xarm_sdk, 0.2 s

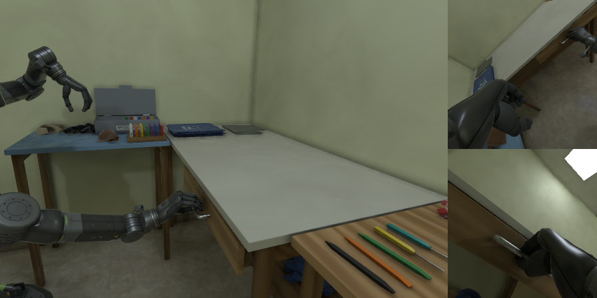R 771 -177 720, 94 0 -34, 34 0 94, 0, tips 14 43 123, 22 49 125, 4 48 124, -13 47 122, -27 55 109. L 380 272 1004, 0 0 -100, -100 9 0, 31, tips 15 -24 124, 21 -70 125, 4 -70 126, -12 -70 122, -28 -72 109. Base. Camera 550 -936 1139, 36 89 -26, 93 -37 4
right.set_servo_cartesian([770.6, -176.8, 719.9, 109.8, 0.1, 89.9])
right.set_gripper_position(0)
right.move_thumb(14.2, 42.6, 123.1)
right.move_index(22.1, 48.8, 125.0)
right.move_middle(4.0, 48.0, 123.7)
right.move_ring(-12.5, 47.3, 121.9)
right.move_little(-27.0, 54.9, 108.5)
left.set_servo_cartesian([379.8, 271.5, 1003.6, -179.9, 0.0, -95.2])
left.set_gripper_position(279)
left.move_thumb(15.3, -23.6, 124.4)
left.move_index(21.0, -70.0, 125.4)
left.move_middle(4.3, -70.1, 125.7)
left.move_ring(-12.4, -70.4, 121.6)
left.move_little(-27.5, -72.2, 109.1)
base.move(0.0, 0.0, 0.0)

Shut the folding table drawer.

right.set_servo_cartesian([773.4, -176.6, 720.5, 109.9, 0.1, 89.8])
right.move_thumb(17.1, 60.6, 115.3)
right.move_index(20.0, 38.6, 120.4)
right.move_middle(4.4, 45.2, 122.1)
right.move_ring(-12.5, 47.2, 121.9)
right.move_little(-27.0, 55.0, 108.5)
left.set_servo_cartesian([379.8, 271.6, 1003.7, -179.9, 0.1, -95.3])
left.move_thumb(15.2, -23.2, 124.4)
left.move_index(21.0, -70.5, 125.5)
left.move_ring(-12.2, -70.1, 121.5)
left.move_little(-27.7, -72.3, 109.2)
